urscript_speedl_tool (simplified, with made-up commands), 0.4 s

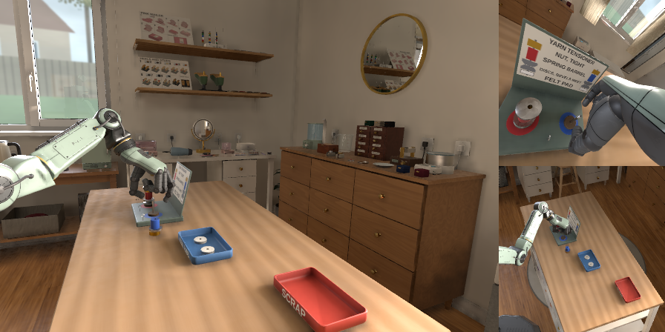R -295 270 892, 0 100 0, 100 0 -1, 35, tips 21 21 134, 20 98 145, 8 52 90, -13 48 80. Base. Camera 345, 0 18 98, 100 -2 0

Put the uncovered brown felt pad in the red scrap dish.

speedl(in_tool([0.001, 0.000, 0.035, 0.00, 0.00, 0.00]), a=5)
rq_move(220)
set_thumb([0.003, 0.035, -0.010])
set_index([0.006, -0.038, -0.008])
set_middle([-0.001, -0.001, -0.006])
set_ring([0.000, 0.001, -0.003])
set_base([0.000, 0.000, 0.000])
